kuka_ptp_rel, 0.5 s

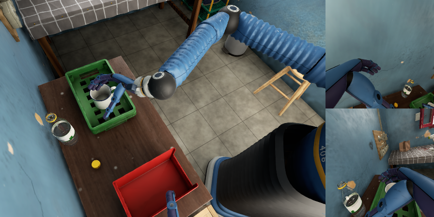R joints 96 29 -84 101 -153 75 -35, 904 32 994, 62 57 -55, 68 -73 0, 116, tips 15 -24 140, 23 107 143, 6 107 142, -11 108 137. L joints 73 61 -23 127 56 -91 107, 665 337 1216, 58 -57 -58, -72 -70 -3, 116, tips 15 27 139, 23 -111 142, 6 -111 142, -11 -111 137. Torso joints 242. Camera 651 333 1595, 5 -49 -87, -97 -24 8

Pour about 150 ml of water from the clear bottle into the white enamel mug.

R: PTP_REL {A1 -1.76, A2 -5.29, A3 -0.80, A4 -8.65, A5 -2.08, A6 -4.51, A7 -0.08}
R: GRIP(115.2)
L: PTP_REL {A1 0.12, A2 -0.07, A3 -0.05, A4 0.07, A5 -0.03, A6 -0.14, A7 0.05}
